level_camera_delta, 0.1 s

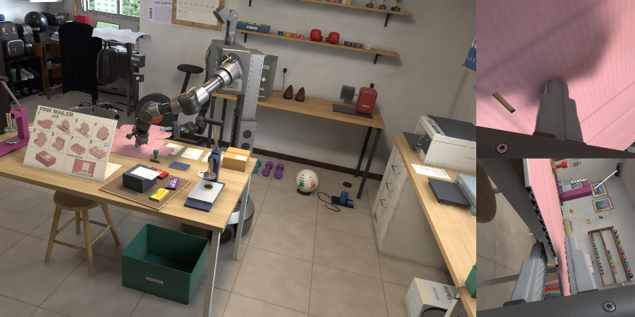R -386 914 2235, -82 0 -57, 0 -100 0, 20. L -478 898 1946, -28 86 42, -56 -51 65, 0. Base. Camera 914, 5 42 90, 99 -13 0

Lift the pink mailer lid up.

R492501495500500500500 L501507500500500499501 B500500500
